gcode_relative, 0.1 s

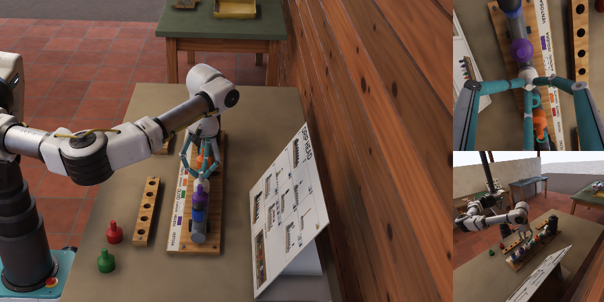R 629 -114 145, -4 3 -100, -74 67 5, 16, tips 0 -14 197, 13 7 198, -13 7 198. Base. Camera 695 -1285 1024, 0 83 -56, 100 1 2

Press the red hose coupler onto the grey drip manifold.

G91 G1 X-8.8 Y-4.6 Z5.3 A0.0 B0.0 C0.0 S18.9
M100 (thumb) 0.0 -2.3 0.5
M100 (index) 1.0 1.1 -0.3
M100 (middle) -2.0 1.3 0.0
